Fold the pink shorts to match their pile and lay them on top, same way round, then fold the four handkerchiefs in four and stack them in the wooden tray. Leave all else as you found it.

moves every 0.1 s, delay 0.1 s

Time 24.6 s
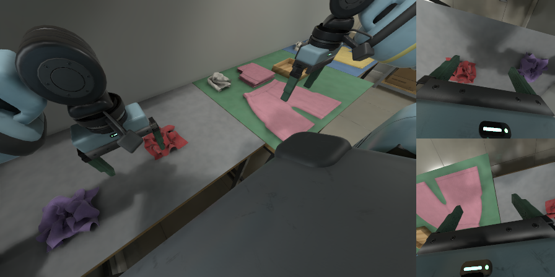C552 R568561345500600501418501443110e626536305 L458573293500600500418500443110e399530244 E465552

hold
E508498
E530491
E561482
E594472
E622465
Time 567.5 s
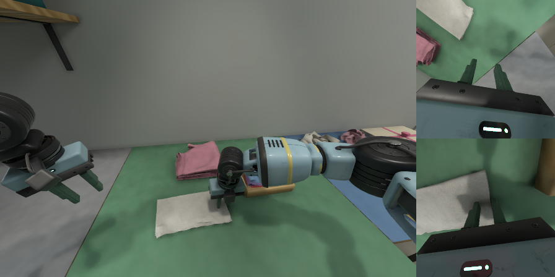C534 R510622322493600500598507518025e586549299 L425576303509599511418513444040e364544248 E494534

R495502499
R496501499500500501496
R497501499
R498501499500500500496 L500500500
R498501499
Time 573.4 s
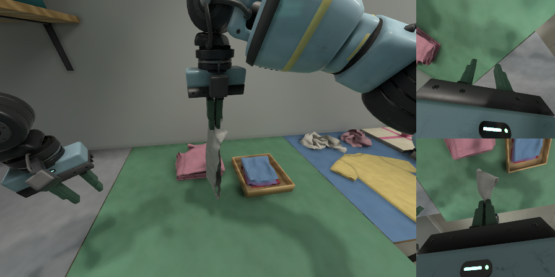C534 R501541324500600500599500517003e569509294 L426576303509599511418514444040e364544248 E494534

hold
hold
hold
hold
hold
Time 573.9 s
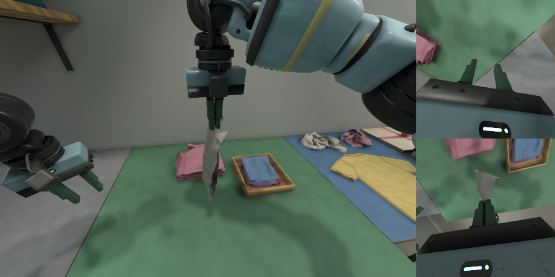C534 R501541324500600500599500517003e569509294 L426576303509599511418514444040e364544248 E494534

hold
hold
hold
hold
hold
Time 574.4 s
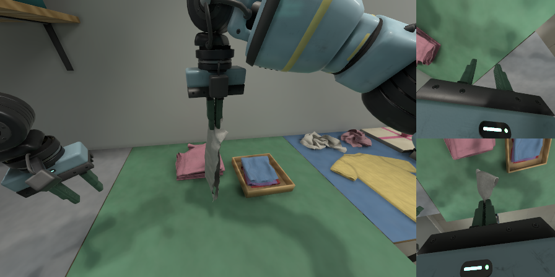C534 R501541324500600500599500517003e569509294 L426576303509599511418514444040e364544248 E494534

hold
hold
hold
R506499502
R513498504
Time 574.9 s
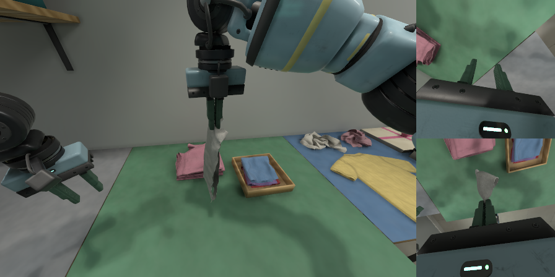C534 R501541324500600500599500517003e569509294 L426576303509599511418514444040e364544248 E494534

R519498505
R523497507
R525497509
R526497509e519499496
R527498510e518499496
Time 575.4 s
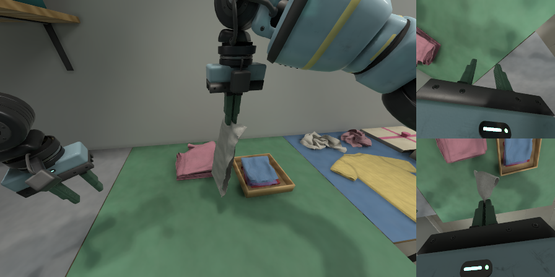C534 R513539328500600501599500517003e576510294 L426576303509599511418514444040e364544248 E494534

R528498511
R527499511499500500500
R526499511e515495493
R526499512e515493491
R526499512
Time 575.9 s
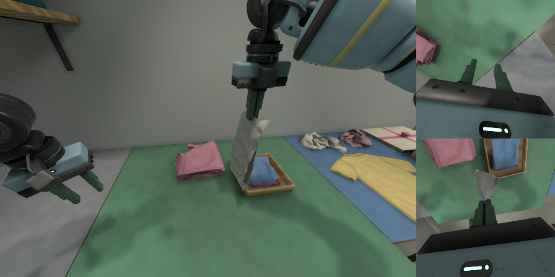C534 R527539334500600500599500517003e586510291 L425576303509599511418514444040e364544247 E494534

R526500514
R525501515500501500500
R524501516
R524501516
R524500516
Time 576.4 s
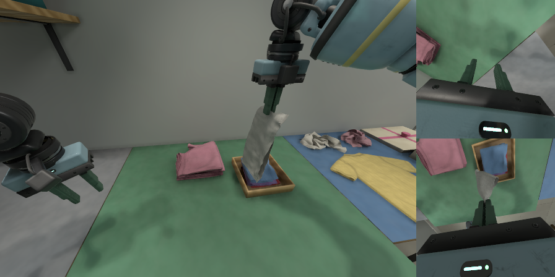C534 R541539342500600500599500516003e591511289 L425576303509599511418514444040e364544248 E494534

R524500517
R523501517
R523502516
R524502515
R525502514
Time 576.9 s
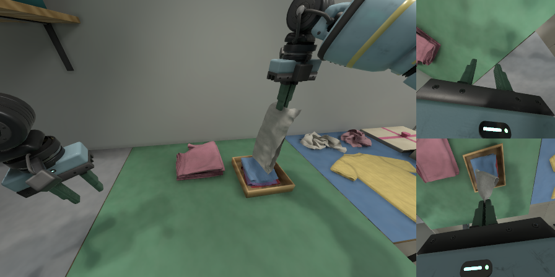C534 R554539351500600500599500516003e593512290 L426576303509599511418514444040e364544248 E494534

R525503514
R525504513
R524505511
R521505510
R517504508
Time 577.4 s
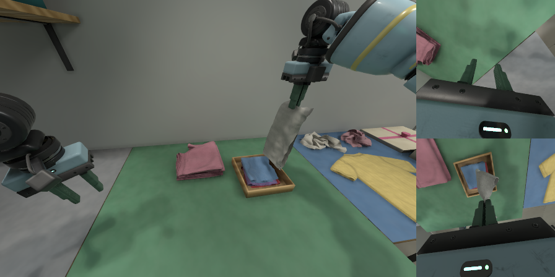C534 R567541358500600500599500516003e593514290 L426576303509599511418514444040e364544248 E494534

R512503505
R506502503
hold
R500500500
hold
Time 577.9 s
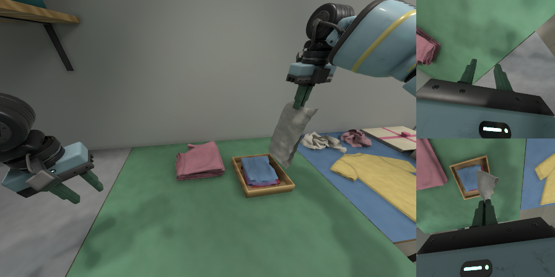C534 R572543360500600501599500516003e593515291 L425576303509599511418514444040e364544248 E494534

hold
hold
hold
hold
hold
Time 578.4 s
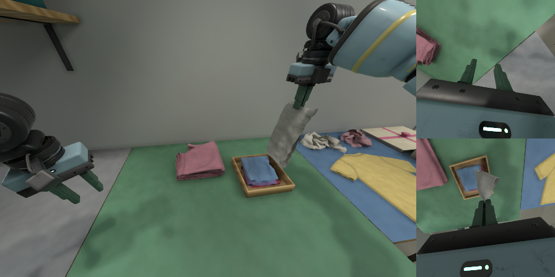C534 R572543360500600501599500516003e594515291 L426576303509599511418514444040e364544248 E494534

hold
hold
hold
hold
hold
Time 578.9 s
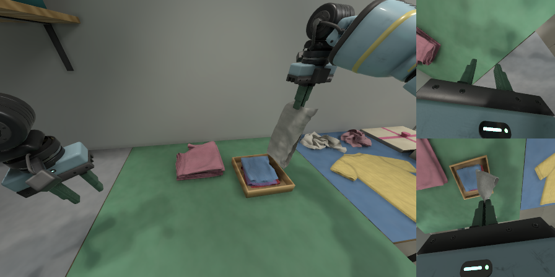C534 R572543360500600501599500516003e594515291 L426576303509599511418514444040e364544248 E494534

hold
hold
hold
hold
hold
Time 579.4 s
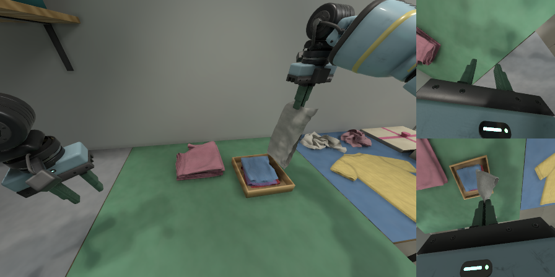C534 R572543360500600501599500516003e594515291 L426576303509599511418514444040e364544248 E494534

hold
R503504502
R507508504
R508513505
R506516504
R501519502
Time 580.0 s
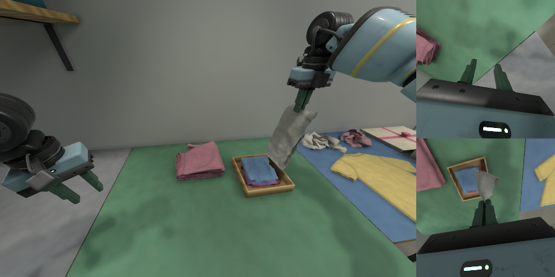C534 R574547362500600500599500516003e594517291 L425576303509599511418514444040e364544248 E494534

R495520501
R489518500
R485515498
R482512497
R480509497
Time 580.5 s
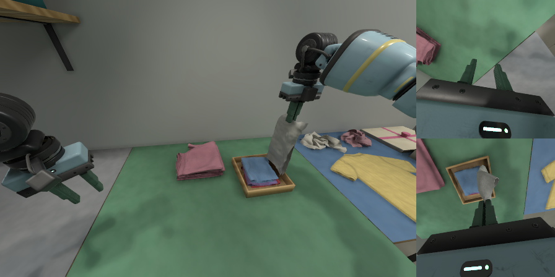C534 R569556361500600501599500516003e597521291 L426576303509599511418514444040e364544248 E494534

R478508497e495499502
R477509496
R479510497
R481511497
R481512497
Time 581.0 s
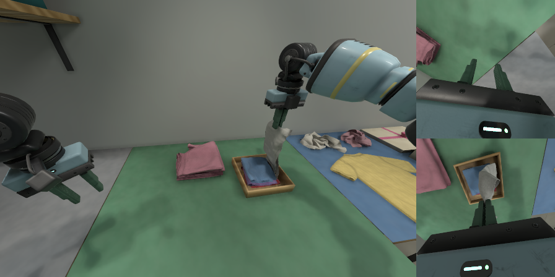C534 R558561360500600500599500516003e595522293 L426576303509599511418514444040e364544248 E494534

R480512497
R481512497
R481513497
R482513498
R482513498
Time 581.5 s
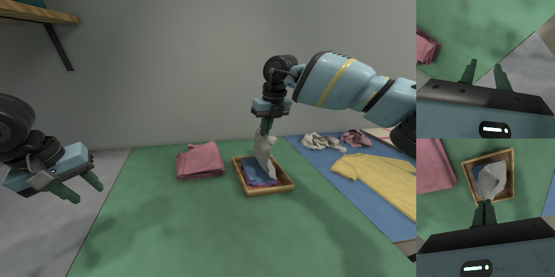C534 R547568358500600500599500516003e592525295 L426576303509599511418513444040e364544248 E494534

R482514497
R483515497
R483515497
R483514497
R485513498
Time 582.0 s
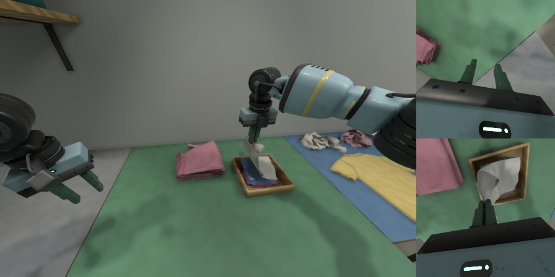C534 R538576356500600500599500516003e588528297 L425576303509599511418513444040e364544248 E494534

R487512498
R489510499
R492508499
R496504499
hold
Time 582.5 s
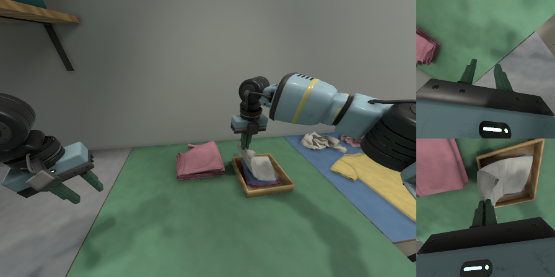C534 R532582355500600500599500516003e585531298 L426576303509599511418514444040e364544248 E494534

hold
hold
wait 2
R505500501
R510500502
R515501503
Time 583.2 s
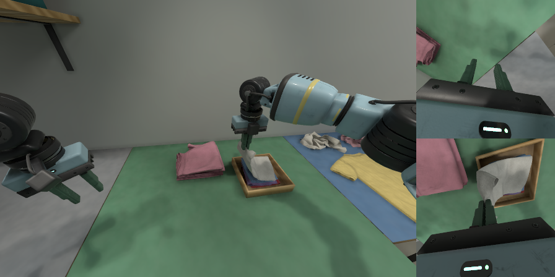C534 R533581356499600500599500516003e585531298 L426576303509599511418514444040e364544248 E494534

R519502503
R521505503
R521507503
R521510502
R521512503
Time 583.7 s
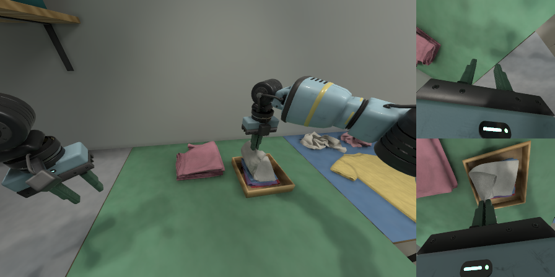C534 R543584357499600500599500516003e591533297 L425576303509599511418514444040e364544248 E494534

R520513503
R519514503
R518515503e508505498
R517517503e507505498
R516517503e506507499
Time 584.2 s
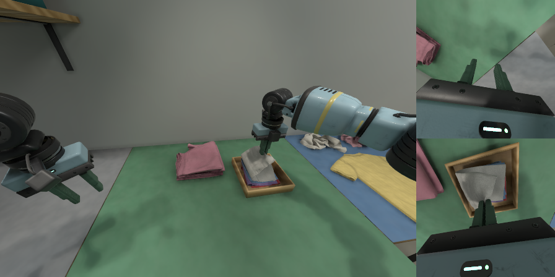C534 R554591359500600500599500516003e597536295 L425576303509599511418514444040e364544248 E494534

R515518503e506506498
R513519502e505509499
R512519502e506509497
R510519501
R507517501
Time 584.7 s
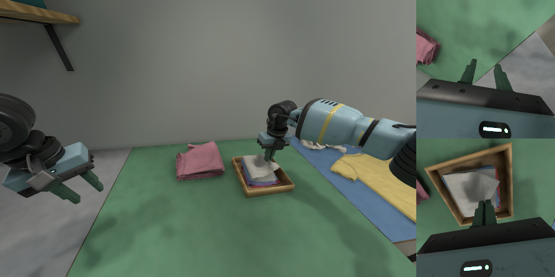C534 R561602361500600500599500516003e600540294 L426576303509599511418514444040e364544248 E494534

R504515501
R503511501
R501506500
hold
hold
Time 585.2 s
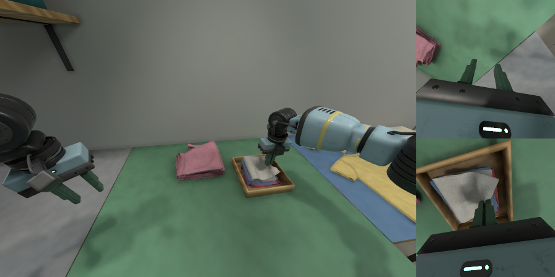C534 R563608361500600501599500516003e601544293 L425577303509599511418513444040e364544248 E494534

hold
R499503500
R498505500500500500510
R499505500500500500507
hold
R501500500
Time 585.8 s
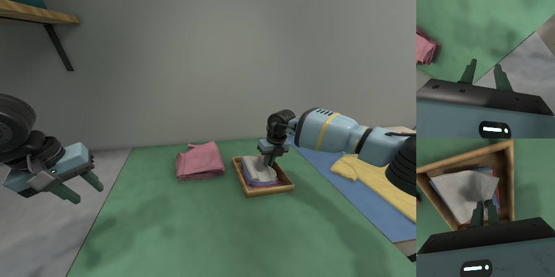C534 R563610361500600501599500516010e601544294 L425577303509599511418514444040e364544248 E494534

hold
hold
hold
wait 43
R500500500500500500510
R501500500
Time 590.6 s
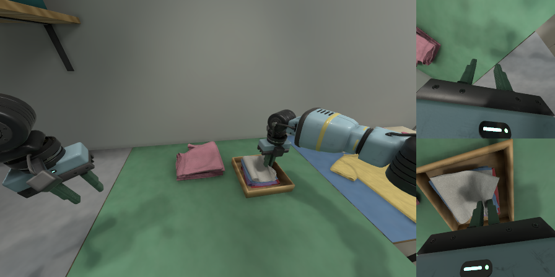C534 R563609361500600501599500516012e601544294 L425577303509599511418514444040e364544248 E494534

R503500500
R503499500
R502497500
R501493500
R501487500
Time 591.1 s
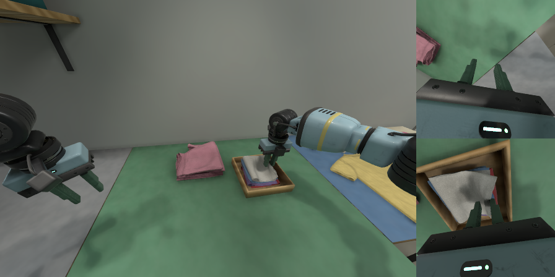C534 R564608361500600501599500516020e601544293 L425577303509599511418514444040e364544248 E494534

R500479500
R500474500
R501475500
R503478499
R506476497
